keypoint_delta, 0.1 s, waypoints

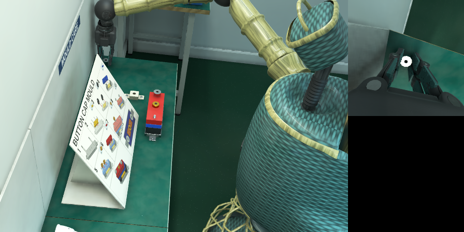R -181 1077 1508, 0 100 0, 100 0 -2, 23. Camera 1099, 7 67 74, 99 -10 0

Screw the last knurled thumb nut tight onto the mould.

R501483497509500499492500499
